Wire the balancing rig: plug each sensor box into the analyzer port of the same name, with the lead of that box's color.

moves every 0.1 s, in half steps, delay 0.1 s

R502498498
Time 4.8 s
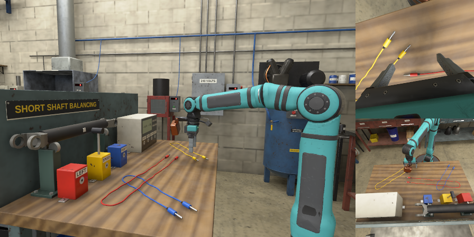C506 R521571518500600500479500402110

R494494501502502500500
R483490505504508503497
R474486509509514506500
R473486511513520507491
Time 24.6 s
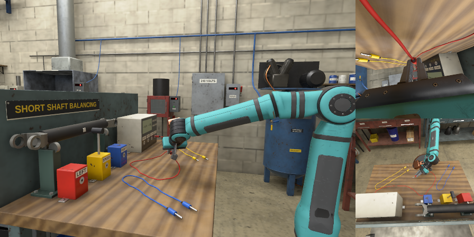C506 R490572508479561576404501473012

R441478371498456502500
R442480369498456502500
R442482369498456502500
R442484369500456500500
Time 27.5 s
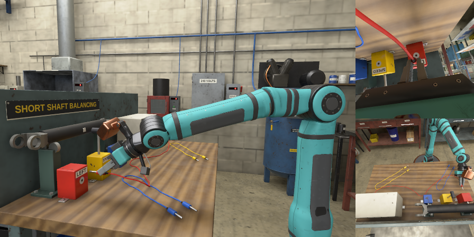C506 R436565418423562516479500402012

R498520500
R492532500
R487538502
R483534503
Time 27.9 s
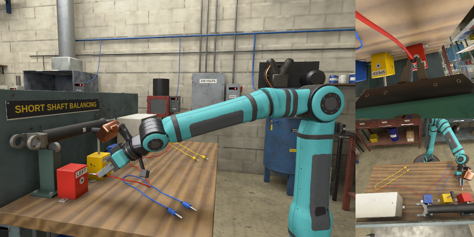C506 R435568418423562516479500402012

R481524503
R481512504
R481506504
R478500506
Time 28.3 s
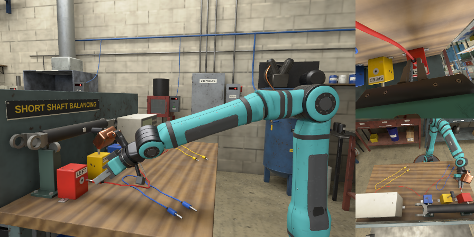C506 R432573419423562516479500402012

R475498505
R468498506
R464498507
R462498509502498502500
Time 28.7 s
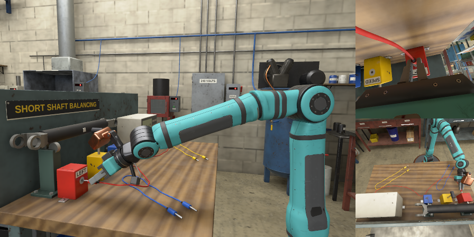C506 R428574419423562516479500402012

R464498509
R470498508
R474500507
R483498505499500504500
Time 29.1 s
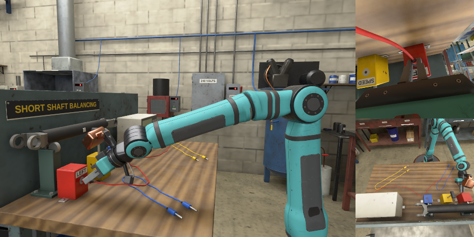C506 R422574421423562516480500402012

hold
R496498501500500502500
R500498500
R504498499
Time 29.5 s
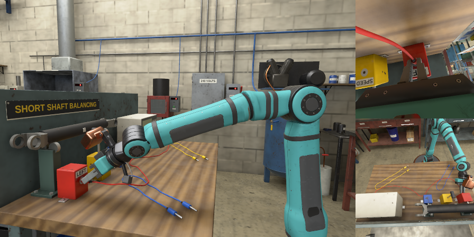C506 R422574421423562516480500402012

R506498499
hold
R506496501500500500500
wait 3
R502496500
hold
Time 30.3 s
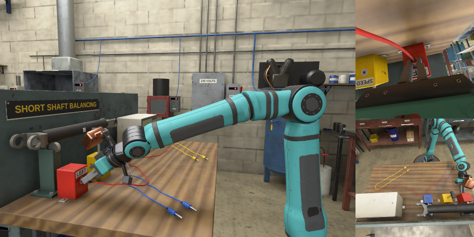C506 R422574421423562516480500402012

hold
hold
R504496501500500502517
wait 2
R502498500500500500500
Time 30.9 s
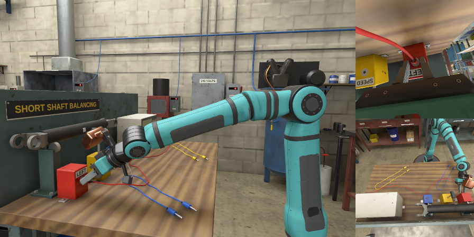C506 R422574421423561516480500402029

R506492499
R517478497
R533460496500496500500
R551450498500490500500
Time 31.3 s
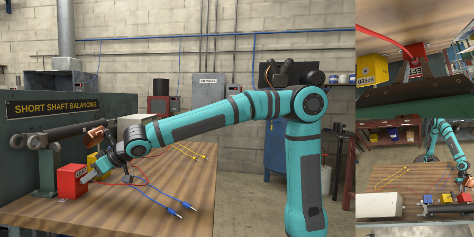C506 R423572420423561516480500402029

R563450500500480500500
R565456500500470500500
R563464502500462500500
R560470503500458500500
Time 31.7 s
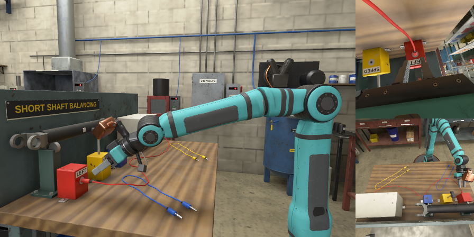C506 R433565420422562506492500400029

R560472505500458500500
R564472508500456500500
R566472509498454500500
R570470509498450500500
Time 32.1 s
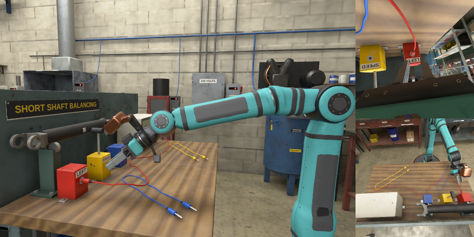C506 R443560421423562487516500401029

R570472509500450500500
R571472510500450502500
R571474510500450502500
R571476512500450502500
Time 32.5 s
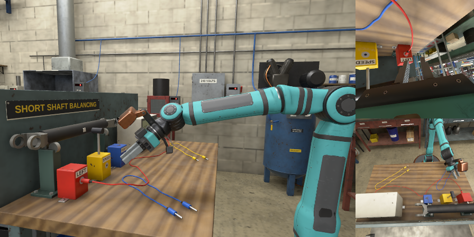C506 R455556423429562466544500410029

R573478512500450500500
R573482514500450500500
R575486514500450498500
R574490516500450498500
